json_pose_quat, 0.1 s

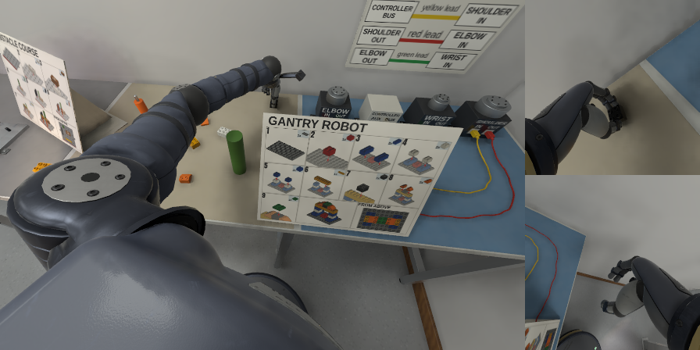R 484 -259 327, -2 -1 -100, 20 -98 1, 46, tips 15 16 124, 23 77 125, 6 77 126, -10 40 66, -22 39 60. L 722 443 21, 0 0 -100, -85 -52 0, 25, tips 15 -26 124, 25 -66 126, 7 -67 125, -10 -40 62, -21 -40 56. Base. Head 37 56. Camera 107 42 557, 44 33 -83, 60 -80 0
{"right": {"position": [0.484, -0.259, 0.327], "rotation": [0.003, 0.995, 0.101, -0.009], "gripper": 0.046, "thumb": [0.015, 0.016, 0.124], "index": [0.023, 0.077, 0.125], "middle": [0.006, 0.077, 0.126], "ring": [-0.010, 0.040, 0.066], "little": [-0.022, 0.039, 0.060]}, "left": {"position": [0.722, 0.443, 0.021], "rotation": [0.001, 0.871, -0.490, -0.002], "gripper": 0.025, "thumb": [0.015, -0.026, 0.124], "index": [0.025, -0.066, 0.126], "middle": [0.007, -0.067, 0.125], "ring": [-0.010, -0.040, 0.062], "little": [-0.021, -0.040, 0.056]}, "base": [0.000, 0.000, 0.000], "head": [0.643, 0.985]}

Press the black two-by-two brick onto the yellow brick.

{"right": {"thumb": [0.015, 0.015, 0.124], "middle": [0.006, 0.078, 0.125], "ring": [-0.010, 0.041, 0.065], "little": [-0.021, 0.039, 0.060]}, "left": {"gripper": 0.010, "thumb": [0.020, -0.063, 0.109], "index": [0.021, -0.045, 0.118], "middle": [0.006, -0.049, 0.117], "ring": [-0.010, -0.040, 0.060], "little": [-0.020, -0.040, 0.055]}, "head": [0.641, 0.984]}
